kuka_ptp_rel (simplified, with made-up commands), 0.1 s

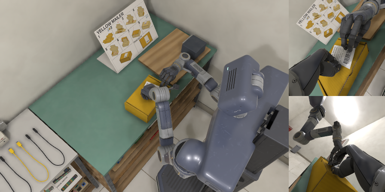R joints 56 28 -44 71 117 -104 -93, 423 -161 890, 8 87 -48, -8 49 87, 24, tips 15 25 124, 24 64 125, 6 64 125, -10 40 66, -21 39 60. L joints -33 29 -8 102 -4 -94 11, 440 -76 872, 1 0 -100, -88 48 -1, 0, tips 13 -43 124, 22 -49 125, 5 -50 125, -12 -51 122, -27 -53 109. Torso joints 520. Base. Camera 47 529 2039, 31 -43 -85, -81 -59 0

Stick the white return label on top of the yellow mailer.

R: GRIP(24.4)
L: PTP_REL {A1 -0.47, A2 0.78, A3 0.17, A4 0.05, A5 -1.03, A6 -1.06, A7 2.03}
